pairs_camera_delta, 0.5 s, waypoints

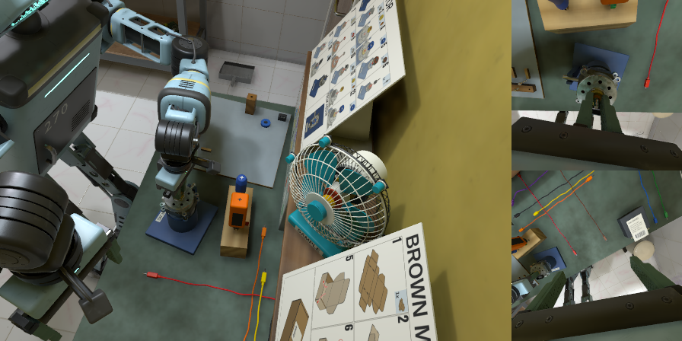R -238 169 495, -9 59 80, -45 69 -56, 110. L -193 51 896, -14 56 81, -38 73 -57, 14. Base. Camera 943, 9 -59 -81

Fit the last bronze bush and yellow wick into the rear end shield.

R: position x=+0 y=+0 z=+0 | L: position x=+1 y=+2 z=+2 rotation rx=-0.4 ry=+0.8 rz=-0.6 grip=-2
